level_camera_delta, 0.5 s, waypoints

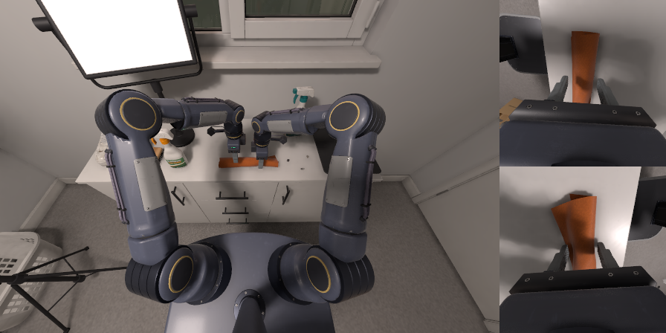R 50 643 463, 0 100 -6, 0 -6 -100, 56. L -61 596 463, 0 100 -5, 0 5 100, 56. Base. Head 0 56. Camera 663, 0 83 56, 100 0 0

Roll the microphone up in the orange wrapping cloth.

R522430484506500500524 L467460471506500500524 E501499
